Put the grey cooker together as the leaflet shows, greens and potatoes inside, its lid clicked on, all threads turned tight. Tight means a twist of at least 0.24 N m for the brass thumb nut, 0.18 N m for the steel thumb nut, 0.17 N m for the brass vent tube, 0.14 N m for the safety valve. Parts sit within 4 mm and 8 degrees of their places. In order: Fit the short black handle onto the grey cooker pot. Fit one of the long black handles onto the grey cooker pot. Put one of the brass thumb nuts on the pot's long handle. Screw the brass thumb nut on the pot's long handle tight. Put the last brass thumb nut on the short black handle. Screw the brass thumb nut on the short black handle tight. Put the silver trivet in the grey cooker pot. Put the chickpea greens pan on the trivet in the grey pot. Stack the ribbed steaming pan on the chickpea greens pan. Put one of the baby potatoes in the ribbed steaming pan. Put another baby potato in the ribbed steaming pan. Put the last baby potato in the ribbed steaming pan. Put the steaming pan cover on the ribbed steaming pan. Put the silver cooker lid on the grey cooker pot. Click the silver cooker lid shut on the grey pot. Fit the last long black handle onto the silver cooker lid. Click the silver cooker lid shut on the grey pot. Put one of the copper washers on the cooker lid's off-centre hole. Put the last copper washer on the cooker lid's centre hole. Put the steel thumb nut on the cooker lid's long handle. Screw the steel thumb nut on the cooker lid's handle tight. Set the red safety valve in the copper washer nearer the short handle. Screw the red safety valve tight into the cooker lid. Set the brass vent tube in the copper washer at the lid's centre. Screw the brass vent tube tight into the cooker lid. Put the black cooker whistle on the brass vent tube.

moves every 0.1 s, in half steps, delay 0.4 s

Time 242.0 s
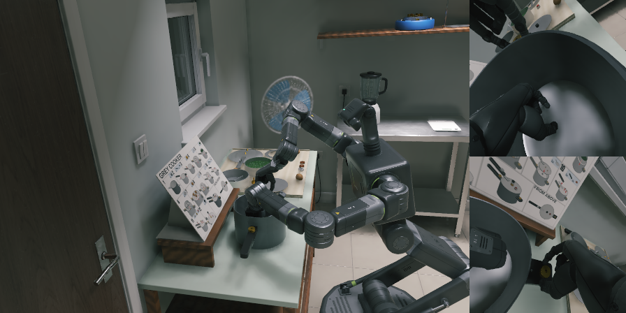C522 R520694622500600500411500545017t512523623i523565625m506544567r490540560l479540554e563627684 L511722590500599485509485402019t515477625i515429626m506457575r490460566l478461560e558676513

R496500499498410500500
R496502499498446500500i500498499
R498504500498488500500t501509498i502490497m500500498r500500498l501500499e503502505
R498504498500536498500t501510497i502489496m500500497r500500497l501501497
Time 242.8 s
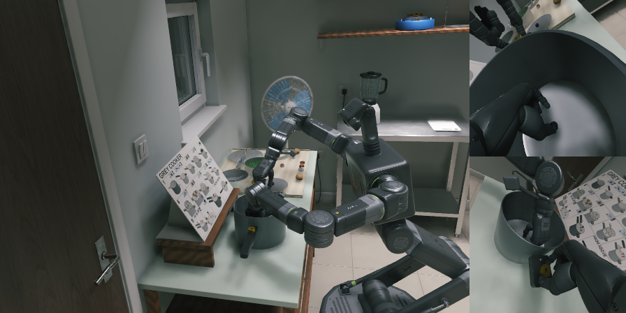C522 R520694622499600500425499433010t515529624i515565625m506544574r490540565l478539559e568642711 L511723590501599485509485402019t515477625i515430625m506457575r490460566l478461560e558676513

R496500499502622500500t504524491m500500497r499500497l500500498e473454385
R496500499502622500500t504523492i504478492m500500497l500501498
R496500499502622500500t505521493i502480493m500500497r500501497l500501498e477482388
R496500499502622498500t505520493i501482493m500500497l500501498
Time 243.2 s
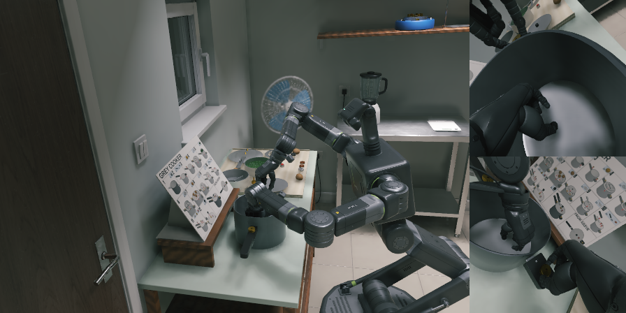C522 R521695622500600499401500487008t515531623i515564624m506544570r491540561l479540555e566633701 L511723590500599485509485402019t515477625i515430625m506457575r490460566l478461560e558676513

R496500499502622498500t506518494i500485495r500501498l500501498e478510406
R496500499502600500500t503511497i500491497r499500500l500500499
R498498500502558500500t500501500i501499500m500500501r500499501l500500501 Li498490501
R498498502500512500500t499499500i501500500m500500502
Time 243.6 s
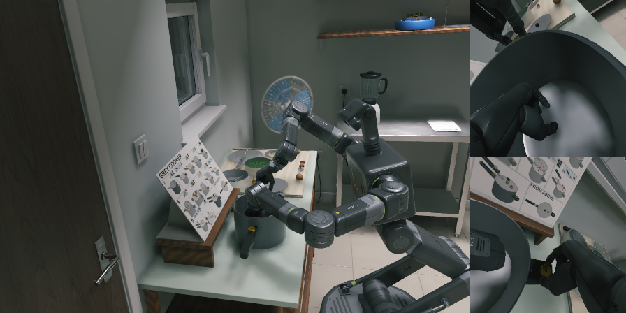C522 R521694622500600499425500566008t513530624i518562625m507544566r490540558l478541553e561626678 L511722590500599485509485402019t515477625i515429625m506457575r490460566l478461560e558676513

R496498501500478500500t500499500i501501500r500500501 Li498491501
R498498500500448500500t500499500i501502500
R498500500500418498500t501498500i501503500e515486554
R498500500500398498500t501497500i501503500 Li499491502
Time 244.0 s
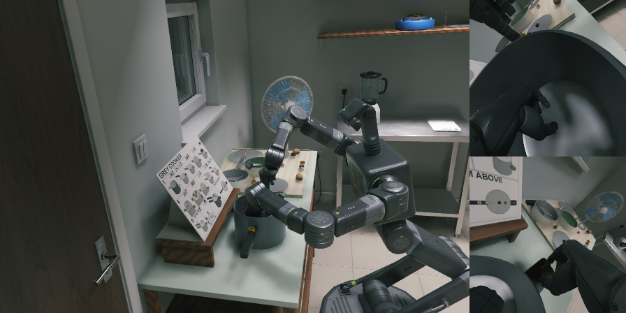C522 R521694622500600500481500598010t513529624i516564625m507544564r490541557l478541552e558628664 L511722590500599485509485402019t515477625i515429625m506457575r490460566l478461560e558676513

R500500500500390500500i500501500e522496590
R500500500498390500500t500498500m500500501r500500501l500499501
R500500500498390500500t501499500i499501500m500500505r500500504l500500502e524522604
R500500500498388500500i498502500m500500506l501498505
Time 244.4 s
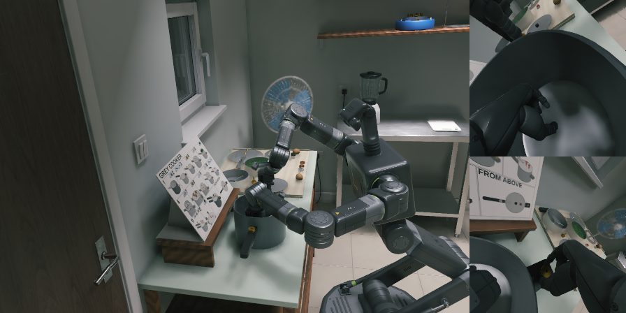C522 R520694622500600500450500587014t513526624i518566625m507544566r490540558l478541553e559627671 L511723590501599485509485402019t515477625i515429625m506457575r490460566l478461560e558676513

R500500498500388500500i498503500m500500506r500499503
R500502500500392500500t501500500r500499503l500500502e522554588
R498502500498400500500r500500502l500500502
R498500500498412500500m500500501r500500502
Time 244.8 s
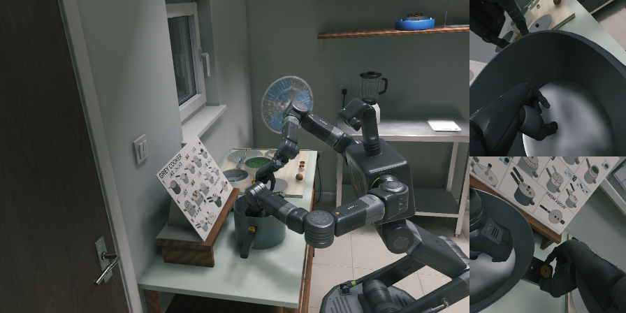C522 R520694622500600500403500526017t513524624i518567625m507544567r490540560l478541554e564628690 L511722590500599485509485402019t515477625i515430625m506457575r490460566l478461560e558676513

R496500497498448500500
R496500497498480498500r500500502
Rr500501501l500500501
hold
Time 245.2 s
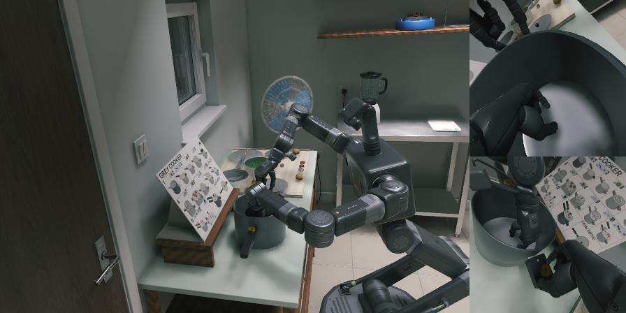C522 R521694622499600501412500452018t515524624i516570625m507544573r490539564l478540558e568638708 L511722590500599485509485402019t515477625i515430625m506457575r490460566l478461560e558676513

hold
hold
Li498489502
hold
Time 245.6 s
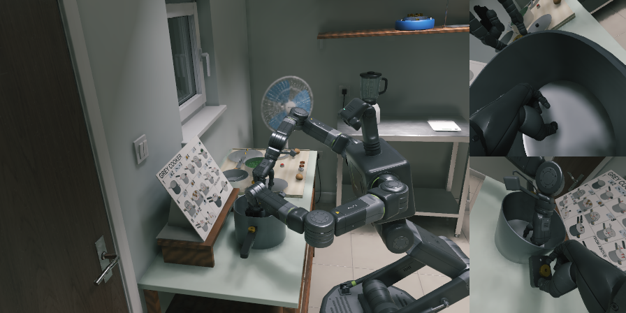C522 R521694622500600500427500432018t515524624i516570625m507543574r490540566l478539559e568643711 L511722590500599485509485402019t515477625i515430625m506457575r490460566l478461560e558676513

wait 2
Ri499501500 Li499489501
R498502498t500504500i499497500
R498504498t500505500
Ri500496500 Li499489501
Rt500503500i500496500
Rt500502499
Rt501511497i502489497m500500498r500500498l501500498 Li498489501
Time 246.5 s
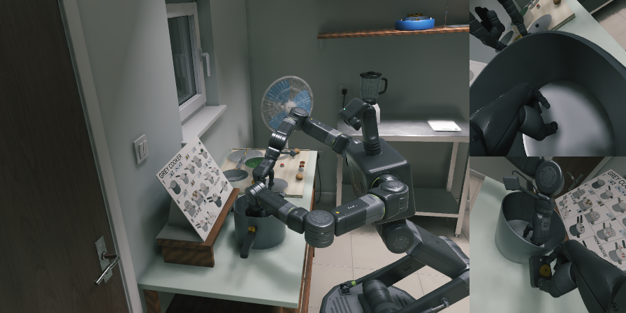C522 R521694622500600500426500432018t515524624i515570625m507543574r490540566l478539560e568643711 L511722590500599485509485402019t515477625i515430626m506457575r490460566l478461560e558676513

Rt502521493i503480493m500500497r500500497
R498500500500506500500t503526490i505475490m500500497r500500497l501500497
R498500500500536500500m500500497r500500497e502472484
R498500498500570500500t503525491i503475490m500500497r500500497l501500498
R499500496502594500500t504525491m500500497r500500497l500500498
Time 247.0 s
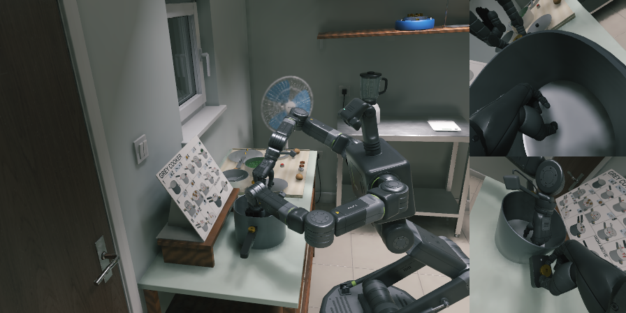C522 R521695622500600500426500432009t515530624i515565625m507543573r490540565l479539559e568643711 L511722590500599485509485402019t515477625i515430625m506457575r490460566l478461560e558676513

R499500496502608500500t507525491m500500497r500500497l500500498e479444418
R496500497502618500500t509525491m500500497l500500498
R496500499502620500500t510524491i499478491m500500497r500501497l500501498e475454388
R496500499502622500500t510523492i499479492m500500497l500501498
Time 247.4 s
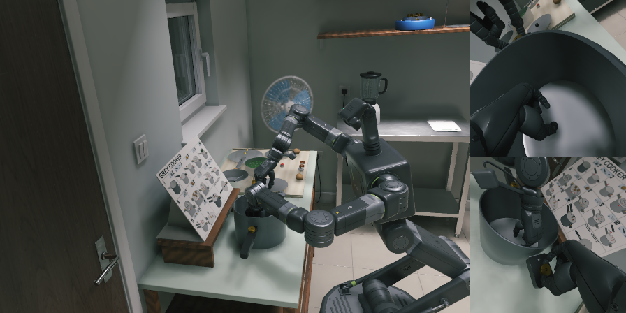C522 R521695622500600499409500460007t512532623i521563625m507544569r490540561l479539556e568639708 L511723590500599485509485402019t515477625i515430625m506457575r490460566l478461560e558676513

R494500499502622500500t508522493i499481493m500501498l500501498e477482388
R494500499502620500500t506521493i500482494r499501499 Li499489502
R496500501502622500500t504519494i500485495m500501499l500501499e480506407
R496500501502602500500t502511497i501492497r500501500
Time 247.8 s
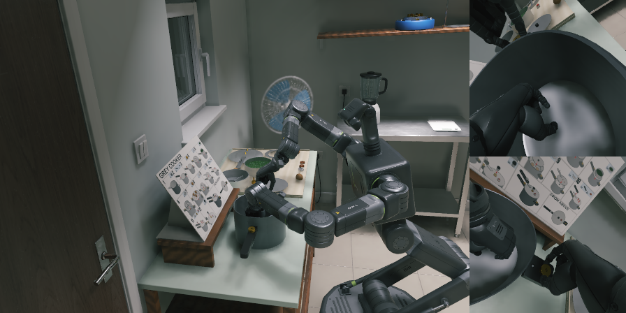C522 R521695622500600499408500539008t514530624i519563625m507544565r490541558l479540553e563628689 L511723590500599485509485402019t515477625i515430625m506457575r490460566l478461560e558676513

R496498501502558498500t499501500i501499500m500499500r501500500l500500501
R496498501500512498500t499499500i501500500m500499501l500499501
R495498503500478500500t500498500i501501500r500499500 Li499491501
R498498502500448500500i501502500
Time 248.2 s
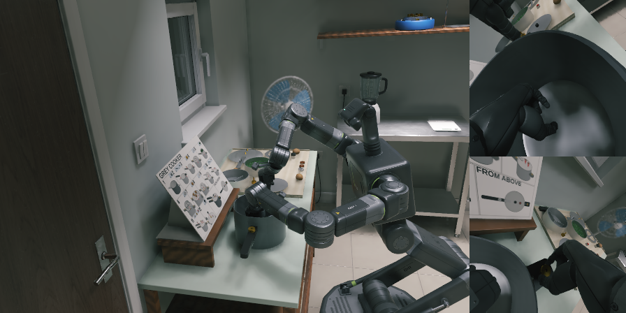C522 R521695622499600500467500595009t518530624i515563625m507545563r490542557l478541551e559627669 L511722589500599485509485402020t515477625i515429625m506457575r490460566l478461560e558676513

R498500500500418500500t501498500i501503500e515486554
R500500500498398500500t501498499 L501538490
R500500500500390498500i501500500e520498588
R500500500500388500500t500498500i500499500r500500501
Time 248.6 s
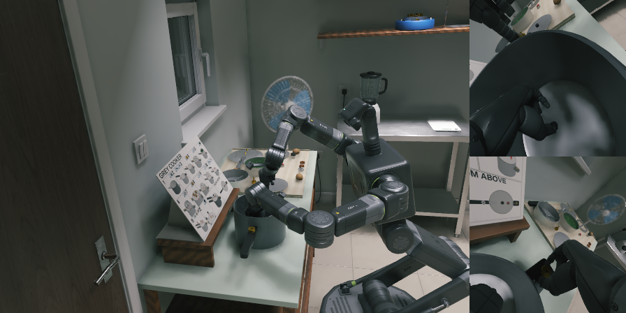C522 R520694622500600500471500596013t516527624i516565625m507544564r491541557l478541552e558628665 L511722590500599485509485402019t515477625i515429625m506457575r490460566l478461560e558676513

R500500500500388500500t499498500i499501500m500500505r500500502l500500502e524522604 Li499491502
R500500500498390500500i498502500m500500506r500501505l501500503
R500500498498388500500t498499500i498503500m500500506r500499504l501499503e525548600
R498502500498392500500t499504500i499497500m499500507r500499507l501499506
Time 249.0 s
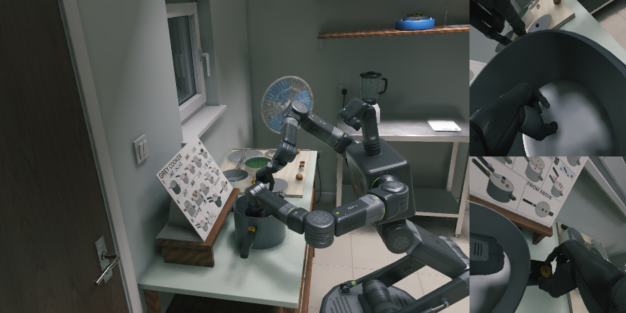C522 R520694622500600501415500553016t517525624i517567625m507544564r490541557l478541552e561626679 L511723590500599485509485402019t515477625i515429625m506457575r490460566l478461560e558676513

R498500500498398500500i499497500
R498500500498410500500 Li498490502
R498502498498446500500t500503500i500499500e506528527
R496504497498488498500t499500500i501500500
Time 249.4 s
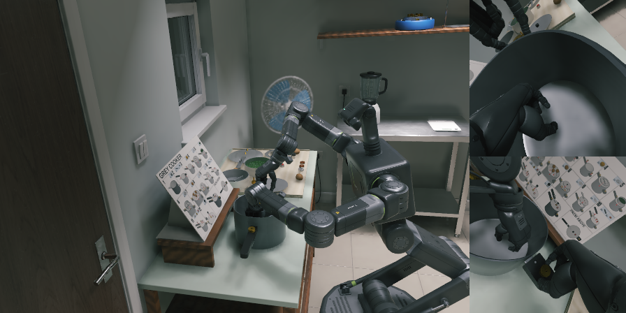C522 R521694622500600501403500477018t516523624i515569625m507544570r491540562l479540556e566633700 L511722590500599485509485402019t515477625i515430625m506457575r490460566l478461560e558676513

R498504498500536498500t500505499i501493498m500500499r500500499l500500499 Li498489501
R498502498500570498500t501514496i502483495m500500497r500500497l500500497
R498500498500594500500t502523492i503475491
R496500497502608500500t503524491i504474490m500500497r500500497l501500497e481440419 Li499489501
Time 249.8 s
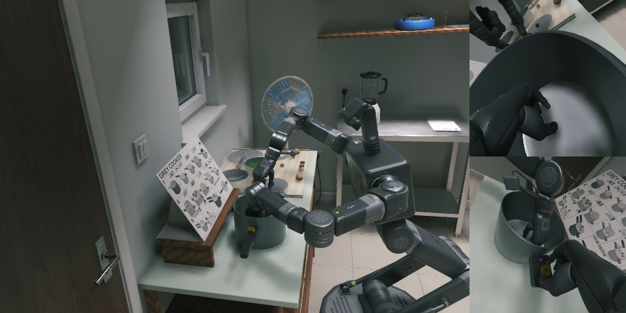C522 R521694622499600500426499433012t516528624i515567625m506543574r490540566l479539560e568642711 L511722590500599485509485402018t515477625i515431626m506457575r490460566l478461560e558676513

R496500499502616500500m500500497r500500497l501501498 L502538488
R496500499502620500500t503524491m500500497l501501498e475452386
R496500499502622500500m500500497r500500497l500500498
R496500501502622500500t503523492i504478492m500500497l500500498e477480384
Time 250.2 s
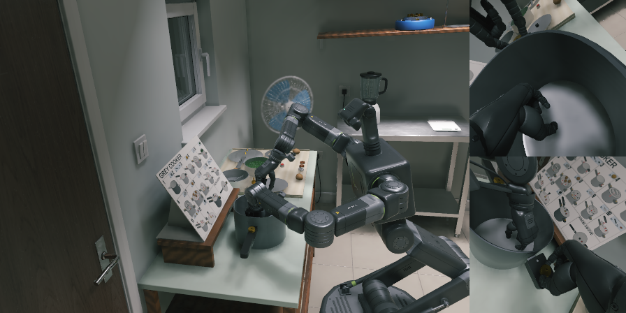C522 R521695622500600499403500477008t515530623i515564624m506543572r491540564l479539557e567636705 L511722590501599485509485402019t515477625i515430625m506457575r490460566l478461560e558676513

R496500501502622498500t502521493i503481493m500500497r499500497l500500498
R498500502502620498500t503519494i503483494m500500497l500500498
R498500502502600498500t502511497i502490497m500500499r500500499l500500499
R498498502500558498500t501501500i501499500m500500502r501500501l500500501 Li499491502
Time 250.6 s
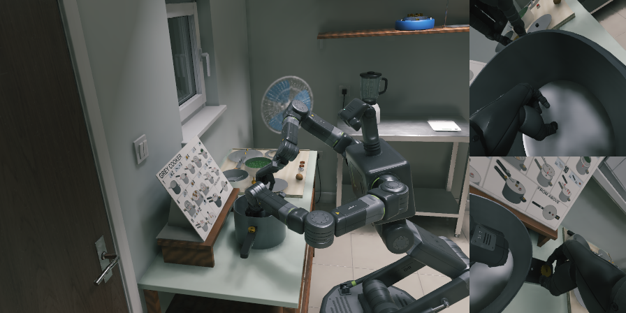C522 R520695622500600499418500558008t515530624i515563624m506543568r491540560l479540555e562627684 L511723590500599485509485402019t515477625i515429625m506457575r490460566l478461560e558676513

R498498502500512500500t501499500i500501500m500500502
R498498502500478500500t501499500i499501500e507490509
R498500500500448498500t501499500i499502500
R498500500500418498500t501499500i500503500 Li498490502
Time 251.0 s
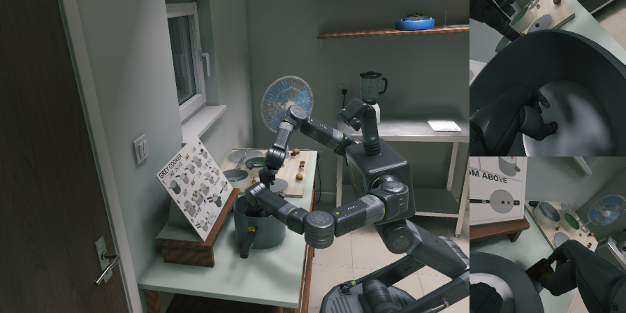C522 R520695622500600500480500598010t514529624i516563625m506543565r490540558l479540553e558628666 L511723590500599485509485402019t515477625i515429625m506457575r490460566l478461560e558676513

R498500500500398500500t500498500i500502500e518490575
R500500500498388500500
R500500498498386500500e523510600
R500500500500388500500t500499500i500501500m500500502r499500502l500500502
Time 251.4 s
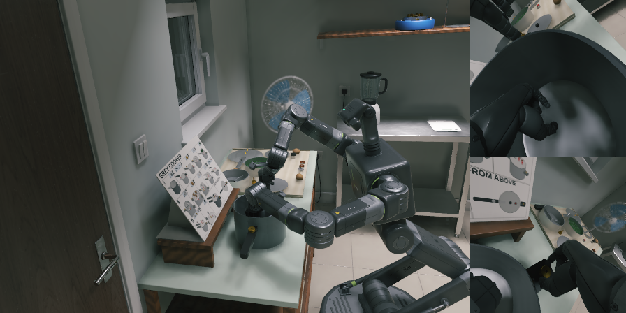C522 R520694622500600500459500591013t514526624i515565625m506543567r491540559l479540554e559627667 L511723590500599485509485402019t515477625i515429625m506457575r490460566l478461560e558676513

R500500500500388500500i500502500l500500503e526534604
R500500498498390498500i500503500m500500502l500500503
R498500498498392498500m500500502r500500502
R498502500498398500500m500500502r500500502l500500502e517554569 Li499490502
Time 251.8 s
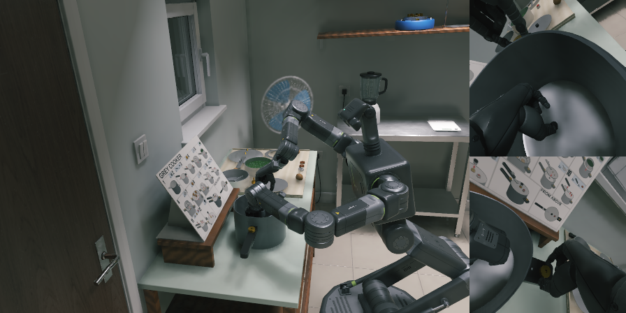C522 R520694622500600500406500535016t514524624i516567625m506543567r491540559l479540554e562627685 L511722590500599485509485402019t515477625i515430626m506457574r490460566l478461560e558676513

R496502499498414500500m500500505r500500502
R496500499498448500500m500500502r500500502
R498500498498480500500t501500500m500500502r500500502l500499501 Li499489501
R498500498m500500502
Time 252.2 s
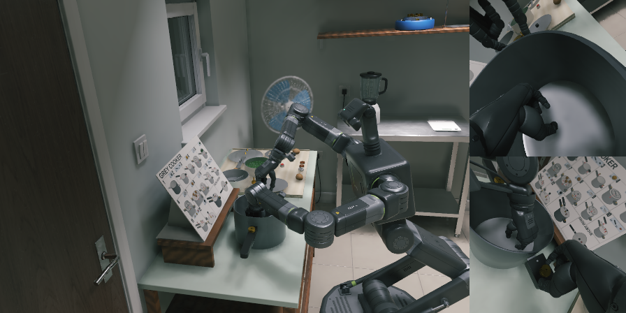C522 R521694622500600501409501459018t514524624i516570625m506543570r490540562l478540557e567636704 L511722590500599485509485402019t515477625i515430626m506457574r490460566l478461560e558676513

Rr500501502
Rl501500501
hold
hold
